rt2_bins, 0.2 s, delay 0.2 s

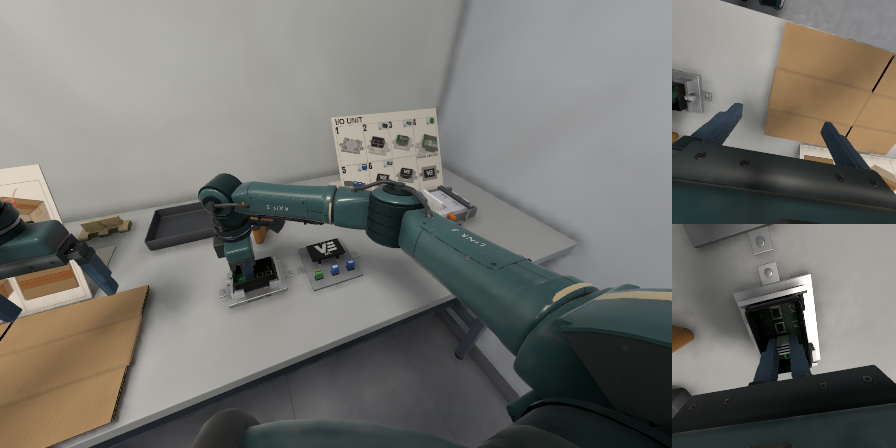R 523 18 41, -1 0 -100, -100 0 1, 16. L 464 274 158, 0 0 -100, 0 100 0, 110. Base. Camera 109 -32 466, 73 -29 -61, -37 -93 0

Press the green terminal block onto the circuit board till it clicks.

0 128 128 129 128 128 128 196 128 128 128 128 128 128 0 128 128 128
